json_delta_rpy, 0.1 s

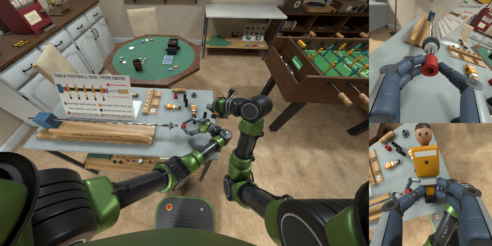R 521 -122 1051, 49 5 -87, -26 -94 -20, 15, tips 0 -15 144, 12 18 146, -12 16 146. L 551 28 868, 6 97 -22, 97 0 26, 23, tips 0 21 145, 12 -18 146, -12 -20 146. Base. Camera 106 3 1543, 57 4 -82, 6 -100 0

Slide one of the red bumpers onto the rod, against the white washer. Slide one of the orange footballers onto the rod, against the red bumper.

{"right": {"grip": 0.01}, "left": {"position": {"x": 0.9, "y": 7.0, "z": 0.5}, "rotation": {"roll": -0.7, "pitch": 0.0, "yaw": 0.8}, "grip": 0.06}}
